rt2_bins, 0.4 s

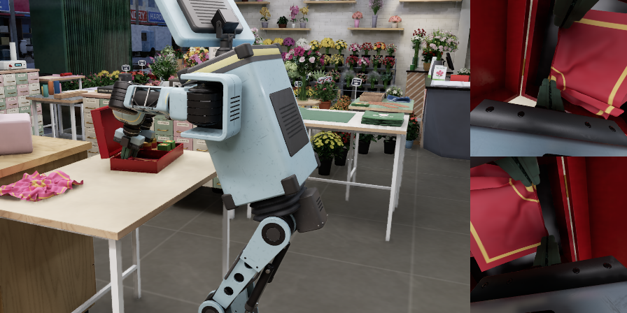R 601 -200 37, 27 18 -95, 94 18 30, 2. L 578 -95 37, 31 0 -95, -94 -18 -30, 2. Base. Camera -511 1417 525, 36 -90 -25, -93 -37 2

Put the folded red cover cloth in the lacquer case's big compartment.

0 130 128 128 129 124 128 255 129 129 128 129 124 128 252 128 128 128
